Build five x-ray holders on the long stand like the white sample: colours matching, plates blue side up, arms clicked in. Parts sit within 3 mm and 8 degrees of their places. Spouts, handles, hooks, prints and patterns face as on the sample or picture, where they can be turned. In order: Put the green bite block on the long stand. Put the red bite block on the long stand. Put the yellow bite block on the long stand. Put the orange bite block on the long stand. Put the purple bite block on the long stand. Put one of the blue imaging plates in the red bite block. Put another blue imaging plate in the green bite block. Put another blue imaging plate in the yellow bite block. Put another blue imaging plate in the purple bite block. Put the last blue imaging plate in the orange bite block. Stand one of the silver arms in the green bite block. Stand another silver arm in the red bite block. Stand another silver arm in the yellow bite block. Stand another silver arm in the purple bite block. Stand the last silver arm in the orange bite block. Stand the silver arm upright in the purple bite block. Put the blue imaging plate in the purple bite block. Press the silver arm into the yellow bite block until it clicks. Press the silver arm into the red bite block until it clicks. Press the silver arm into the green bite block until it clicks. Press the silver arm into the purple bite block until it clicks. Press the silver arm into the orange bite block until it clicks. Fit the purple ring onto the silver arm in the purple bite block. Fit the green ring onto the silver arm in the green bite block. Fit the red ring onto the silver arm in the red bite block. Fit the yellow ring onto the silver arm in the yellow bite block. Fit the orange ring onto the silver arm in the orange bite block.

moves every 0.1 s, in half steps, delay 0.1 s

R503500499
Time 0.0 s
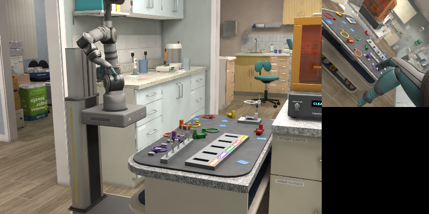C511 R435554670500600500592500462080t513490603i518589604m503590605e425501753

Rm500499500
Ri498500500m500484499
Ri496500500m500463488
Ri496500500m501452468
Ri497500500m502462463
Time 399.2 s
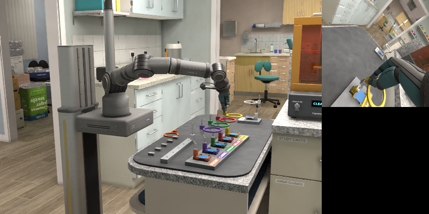C511 R571587654507600501545496589000t513532604i514546605m505537558e481534628

R501524498
R503520499
Rt500499500m500500501
Ri500500499
Rm500500501
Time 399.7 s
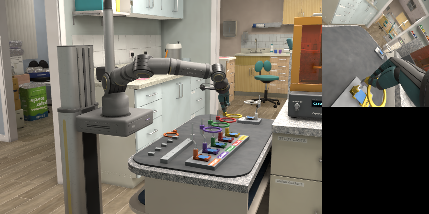C511 R571588654507600501545496589000t513532604i514546605m505536560e482534628

Ri500501500m500500501
R501514496t500501500i500498500
R501506496t501505499i501494499m500500499
R503502499t501509498i502490497m500500497
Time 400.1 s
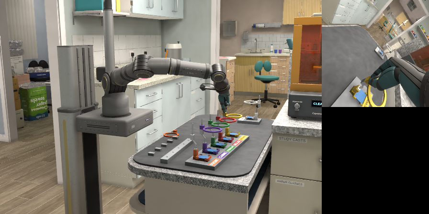C511 R571588654507600501545496589000t513532604i514546605m505536561e482534628

R503502499t501508498i502492497
Rt501505498i501495498m500500497
Rt500503499i500497499m500500497
Rt500502499i500498499
Rt500501500i500499500m500501500
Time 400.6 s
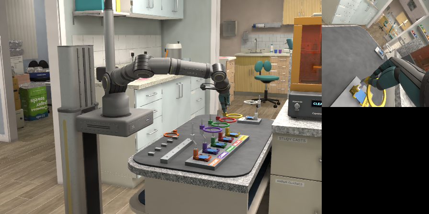C511 R572588654507600501545496589000t513532604i514546605m505537556e482534628

Rm500500501
Rt500501500i500499500
Rt500499500i500501500
Rt500498500i500502500
Rt500497500i500503500
Rt500496500i500504500
Rt500489500i499512500m500500502
Rt500486500i499514500
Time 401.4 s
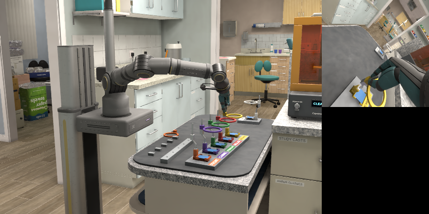C511 R572588654507600501545496589002t513529604i514550605m505537557e482534628

Rt500486500i499510500m500501503
Rt499488500i499503500m500500502
Rt499492501m500500502
Rm500500502
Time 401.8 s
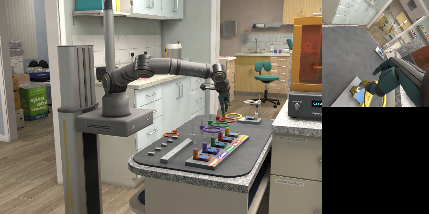C511 R572588654507600501545496589021t513515604i513559605m505537560e482534628

R500490500t500498501
R500470500t500501501m500500502
R500448500t500503500m500500501
R498434499t500506500
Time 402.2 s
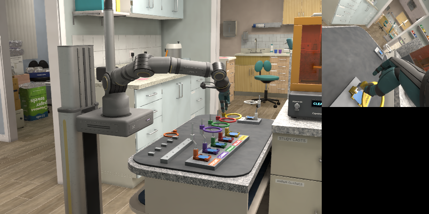C511 R572584654507600501545496589021t513514605i513559605m505537562e481532629

R492438506499506502500t500506500e490474505
R482452517501516504500
R470470528502528507500t500503500
R461480536504536508500
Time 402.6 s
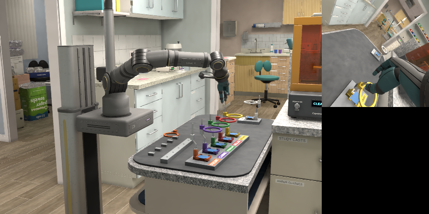C511 R569574657505600500553497585016t513519605i513559605m505537562e477526629

R456486541504540508500
R453488542505540510500
R453488542505540510500
R456488541506540508500
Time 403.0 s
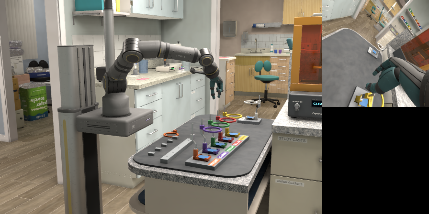C511 R561572664499600502572499569015t513520605i513559605m505537562e467515632

R462490534506534506500
R471492526505526506500
R483496515503516503500
R491498508
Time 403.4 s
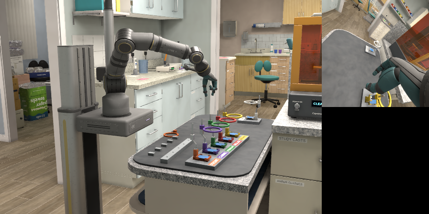C511 R555571670497600505584500555015t513520605i513559605m505537562e461507637

hold
hold
hold
B500497500
B500489500
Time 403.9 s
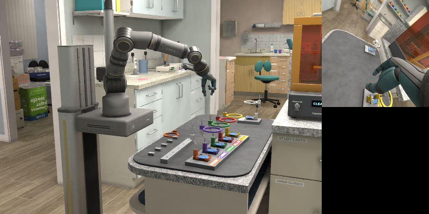C511 R554571670497600506584500554015t513520605i513559605m505537562e460506637

B500478500
B500466500
B499455500
B499447500
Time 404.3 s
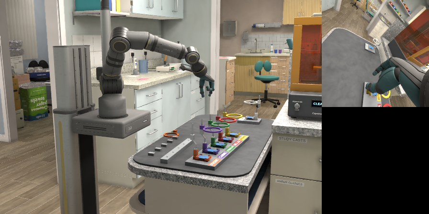C511 R549571658497600506584500554015t513520605i513559605m505537562e455506625

B499441500
B500436500
B500433499
B500433499
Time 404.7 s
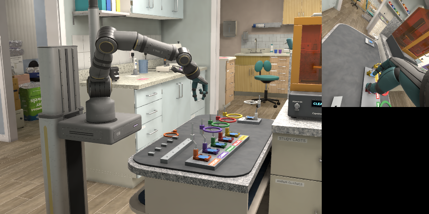C511 R538571633497600506584500554015t513520605i513559605m505537562e444506601

B499436500
B499441500
B499447500
B500455500
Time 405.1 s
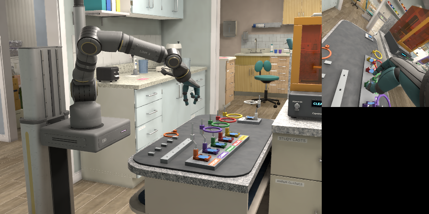C511 R527571609497600506584499554015t513520605i513559605m505537562e433506577

B500465500
B500477500
B500489500
hold
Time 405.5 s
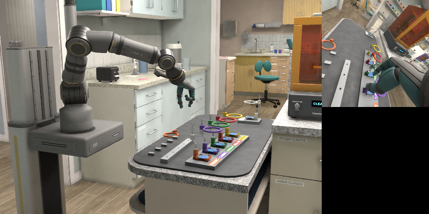C511 R523570599497600506584499554015t513520605i513559605m505537562e429506567

hold
hold
hold
R501512517499506504500
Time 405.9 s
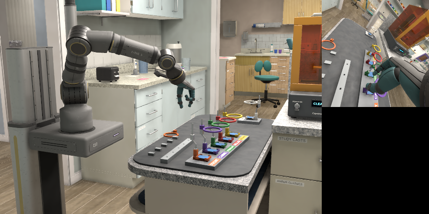C511 R523571600497600506584500554015t513520605i513559605m505537562e429506567

R500526540497514510500
R502546568495522517500
R500556588491528522500
R497560602490532524500
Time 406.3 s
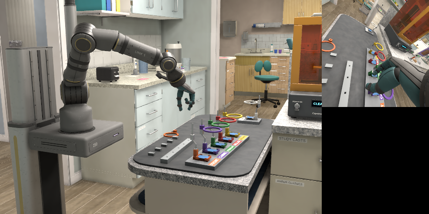C511 R523578610488599504590509544015t513520605i513559605m505537562e435503576

R491556608490534524500
R484550610490536524500
R477544614490536524500
R469536618491534522500
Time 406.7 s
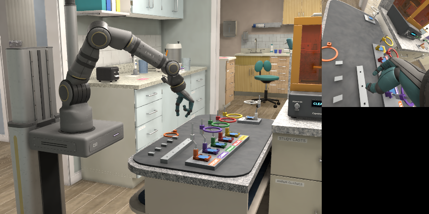C511 R521587627475597502594524525015t513520605i513559605m505537562e442501589

R464528621490534518500
R460522621491534514500
R456518620493536508500
R460520613496538501500e515512566
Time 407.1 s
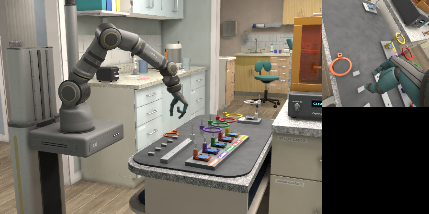C511 R514592649464593503593536503015t513520605i513559605m505537562e448502603

R468524603497540491500e511512564
R481532586500540481500
R492538571502538473500
R503542556503534470500
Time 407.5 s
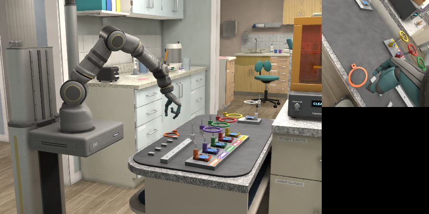C511 R509598669474596510593527477015t513520605i513559605m505537562e451505618

R511546545504532468500
R518548537503530465500
R519546531503526465500
R516536522501520471500
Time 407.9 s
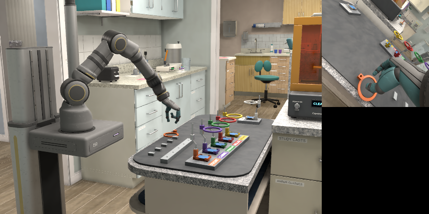C511 R513607677497599514591509460015t513520605i513559605m505537562e451510630

R512526514500514479500
R506514506
R504506501500504494500
R501500498501502498500
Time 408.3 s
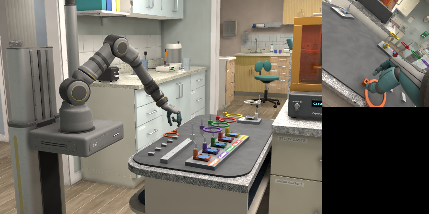C511 R515610679507599514589500454015t513520605i513559605m505537562e451513635

hold
hold
R501518498
R503536499
R502544501502498501500
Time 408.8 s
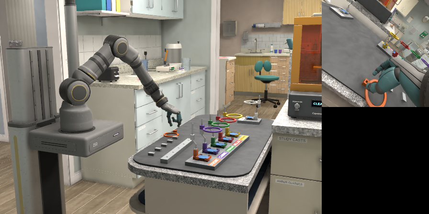C511 R514611679507599514589500454015t513520605i513559605m505537562e451513635

R502536501
R501520498
R501508498
hold
